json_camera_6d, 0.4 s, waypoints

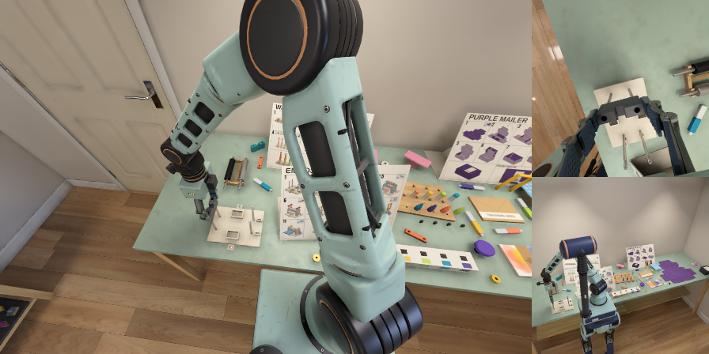R -191 98 677, 1 60 80, 12 -80 59, 75. Base. Head 6 53. Camera 756, 0 -60 -80
{"arm": {"position": [-0.191, 0.098, 0.677], "rotation": [-0.993, -0.092, 0.076, 0.119, -0.796, 0.593], "gripper": 0.075}, "base": [0.000, 0.000, 0.000], "head": [0.106, 0.926]}

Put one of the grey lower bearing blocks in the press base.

{"arm": {"position": [-0.189, 0.130, 0.720], "rotation": [-0.993, -0.088, 0.080, 0.119, -0.797, 0.593], "gripper": 0.067}, "base": [0.000, 0.000, 0.000], "head": [0.106, 0.926]}
